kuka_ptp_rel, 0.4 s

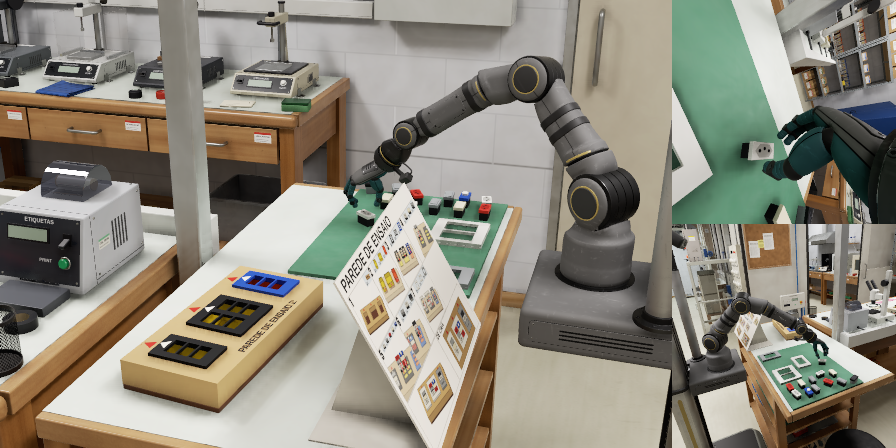R joints 36 36 18 91 -10 14 -37, 585 -201 65, 6 -35 -94, 97 22 -2, 36, tips 13 15 105, 18 64 105, 3 64 105. Torso joints 586. Base. Camera 20 1636 793, 30 -88 -38, -95 -33 0

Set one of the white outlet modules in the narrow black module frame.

PTP_REL {A1 6.61, A2 18.37, A3 13.69, A4 -25.30, A5 3.92, A6 32.53, A7 -27.25}
GRIP(35.8)
